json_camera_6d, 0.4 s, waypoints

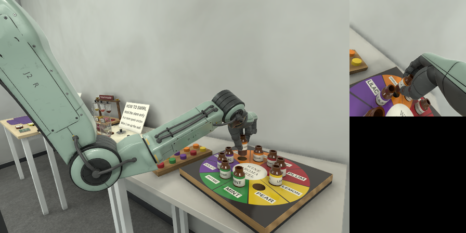R 249 92 711, 28 82 49, 51 -56 65, 27, tips 20 31 149, 31 77 150, 8 77 151, -13 52 67. Base. Camera 384, -8 -97 -24
{"arm": {"position": [0.249, 0.092, 0.711], "rotation": [-0.814, -0.068, 0.577, 0.508, -0.563, 0.651], "gripper": 0.027, "thumb": [0.020, 0.031, 0.149], "index": [0.031, 0.077, 0.150], "middle": [0.008, 0.077, 0.151], "ring": [-0.013, 0.052, 0.067]}, "base": [0.000, 0.000, 0.000]}

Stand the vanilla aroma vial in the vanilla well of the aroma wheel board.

{"arm": {"position": [0.249, 0.101, 0.713], "rotation": [-0.818, -0.070, 0.571, 0.506, -0.561, 0.655], "gripper": 0.012, "thumb": [0.020, 0.043, 0.146], "index": [0.031, 0.073, 0.149], "middle": [0.008, 0.071, 0.148], "ring": [-0.013, 0.052, 0.067]}, "base": [0.000, 0.000, 0.000]}
